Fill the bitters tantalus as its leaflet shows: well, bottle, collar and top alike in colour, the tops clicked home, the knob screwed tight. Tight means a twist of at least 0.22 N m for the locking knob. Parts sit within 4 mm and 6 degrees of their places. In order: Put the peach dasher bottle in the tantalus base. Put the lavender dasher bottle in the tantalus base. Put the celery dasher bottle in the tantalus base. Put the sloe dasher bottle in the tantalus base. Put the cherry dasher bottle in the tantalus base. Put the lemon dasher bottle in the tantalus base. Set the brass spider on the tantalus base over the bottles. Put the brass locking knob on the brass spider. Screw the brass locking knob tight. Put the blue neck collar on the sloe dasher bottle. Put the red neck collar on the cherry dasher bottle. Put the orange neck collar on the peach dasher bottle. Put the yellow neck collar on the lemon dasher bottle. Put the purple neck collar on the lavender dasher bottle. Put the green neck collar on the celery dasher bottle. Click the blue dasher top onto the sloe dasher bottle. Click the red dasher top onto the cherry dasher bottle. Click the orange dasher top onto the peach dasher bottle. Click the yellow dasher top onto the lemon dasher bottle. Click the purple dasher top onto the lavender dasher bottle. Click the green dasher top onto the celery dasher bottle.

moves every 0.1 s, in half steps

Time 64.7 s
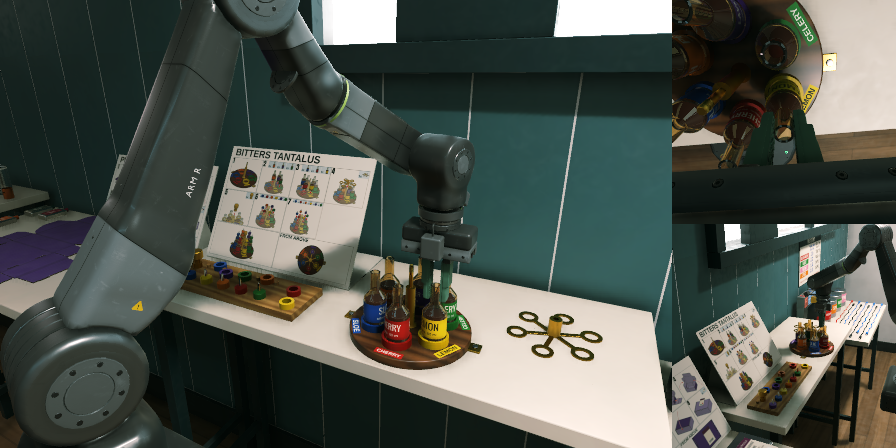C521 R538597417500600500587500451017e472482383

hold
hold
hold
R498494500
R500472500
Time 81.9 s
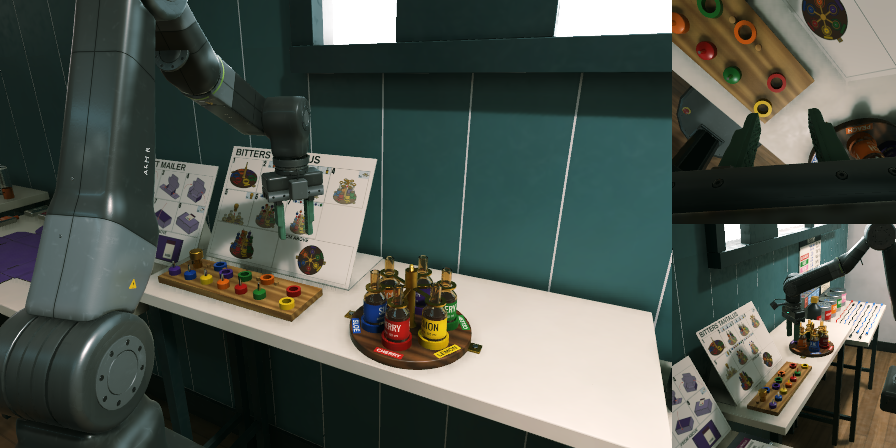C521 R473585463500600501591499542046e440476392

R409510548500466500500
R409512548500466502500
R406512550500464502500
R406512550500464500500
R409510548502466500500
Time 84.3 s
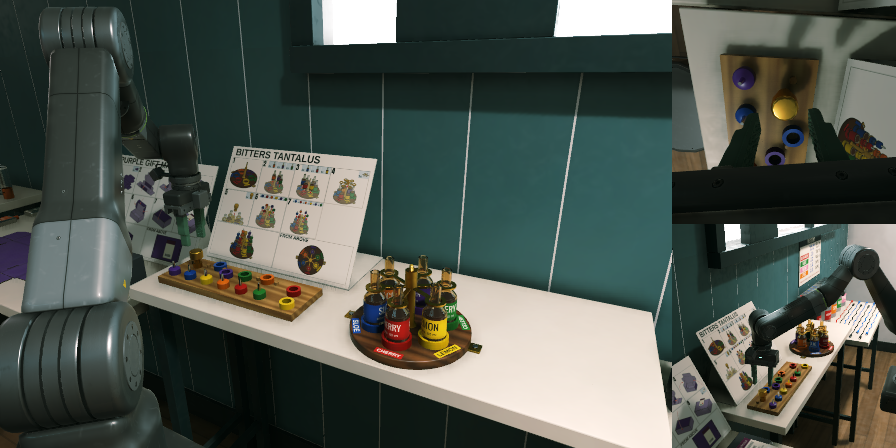C521 R411601498499600501536500593046e412494418

hold
hold
R498518498
R498536500
R500546500
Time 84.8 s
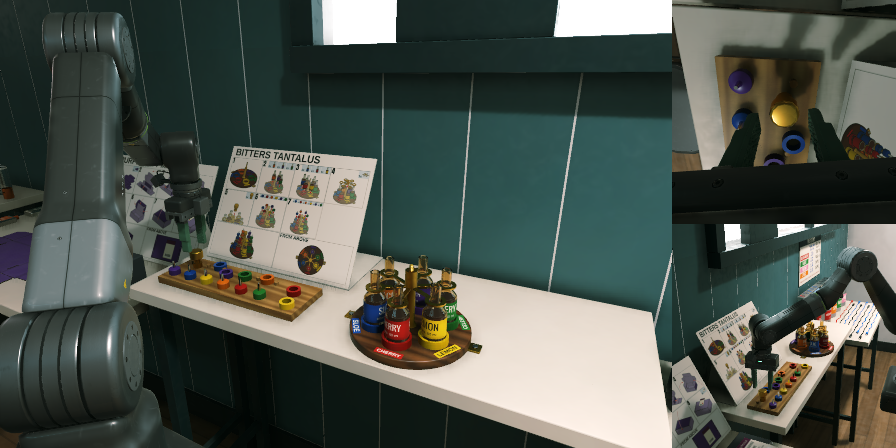C521 R411606498500600500535500593046e412496420

R500542498500500498500
R500532496
R500518496500500500500
R502508496
hold
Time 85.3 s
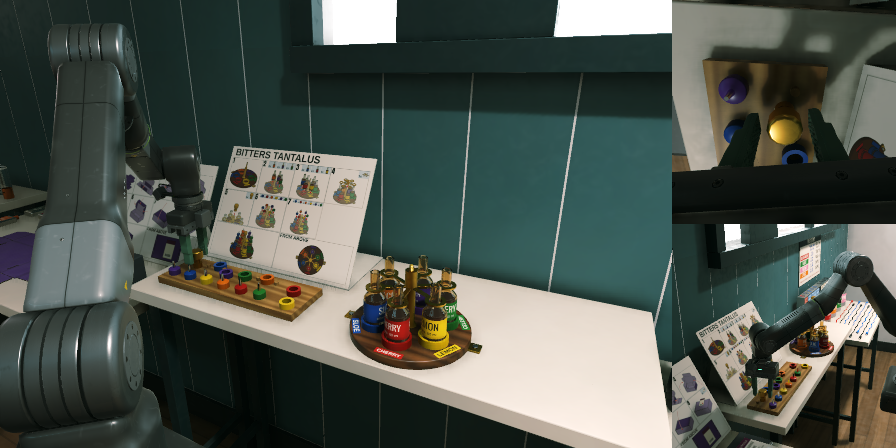C521 R411613498500600500535500593046e411499423

hold
hold
R500498498500500500460
R500498498500500500460
R500498498500500500460
R500498498500500500466
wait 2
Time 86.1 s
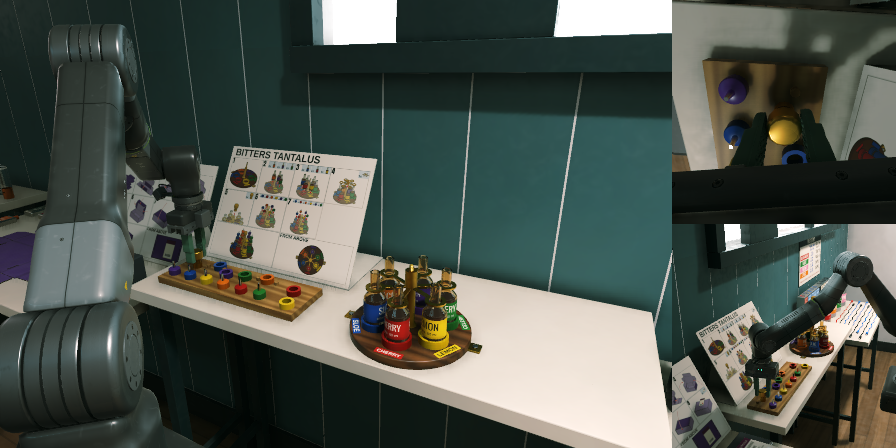C521 R411613498500600500535500593031e411500423

R504484496
R509462493
R529444482502496500500
R558440466500490500500
R581448451500486500500
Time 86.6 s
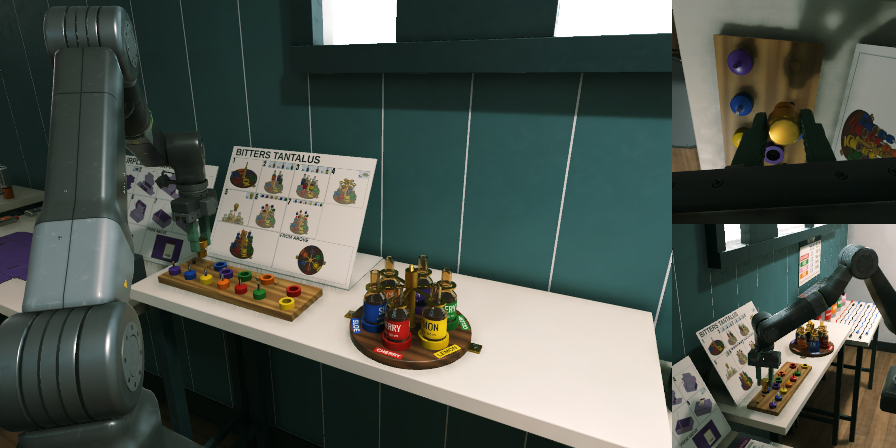C521 R418603494500600500532500595031e415493417

R590460446500482500500
R592466444500480500500
R594468444500480500500
R596470444500480500500
R596470444498480498500
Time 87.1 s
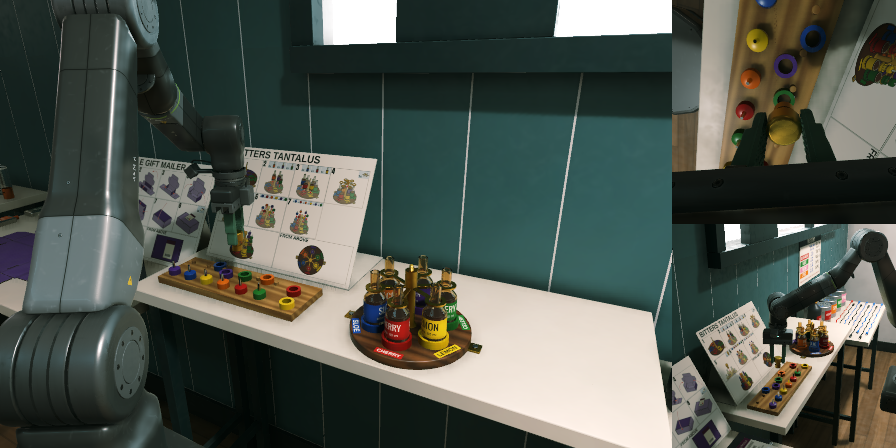C521 R443594480499600501515499599031e428483405

R594470446498480498500
R594472446500480500500
R594472444500480500500
R594470444500480498500
R594470444500480498500
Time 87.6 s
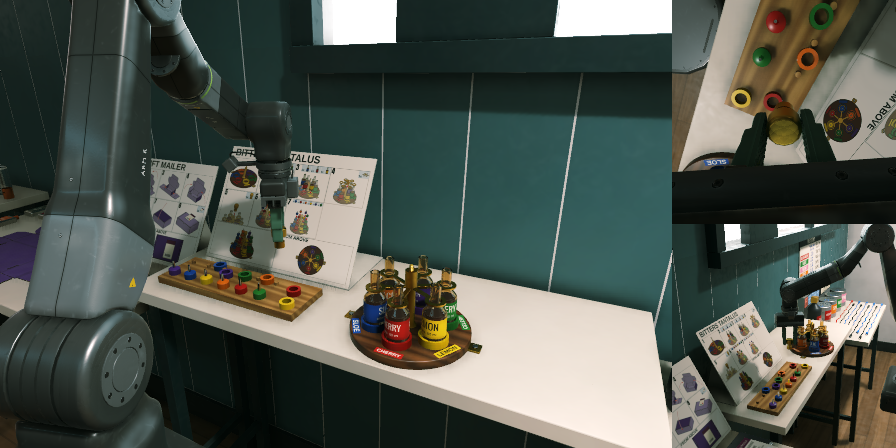C521 R469587465500600500495500600031e438477394

R596472444500480500500
R594472444500480500500
R594472444500480498500
R594472444500478498500
R594472444498480500500
